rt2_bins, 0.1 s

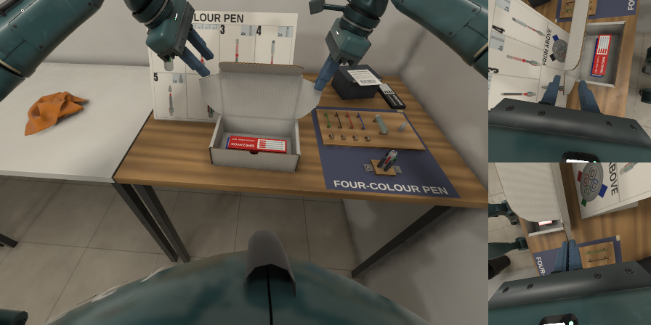R 602 -132 935, 1 28 -96, 100 -1 1, 2. L 581 131 985, 32 -48 -82, -91 6 -40, 35. Base. Camera 107 6 1201, 66 5 -75, 8 -100 0

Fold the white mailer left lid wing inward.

0 128 128 128 128 128 128 247 132 132 126 139 148 134 173 128 128 128
